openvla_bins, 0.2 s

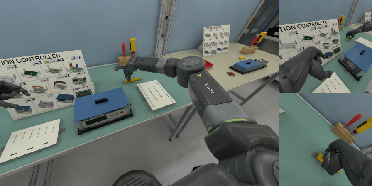R -94 -107 775, -4 68 74, -39 -69 61, 0, tips 17 36 106, 19 55 108, 7 44 66, -10 42 59, -22 40 54. L -497 26 419, 62 53 57, 5 70 -71, 30, tips 15 -15 124, 15 -78 126, 6 -44 74, -10 -40 66, -22 -38 59. Base. Camera 501, 2 -71 -70

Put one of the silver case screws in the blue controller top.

127 117 115 128 128 128 1 128 128 128 128 128 128 128 128 128 128 128 128 128 128 128 128 128 128 128 128 128 81 128 128 128 128 128 128 128 128 128 128 128 128 128 128 128 128 128 128
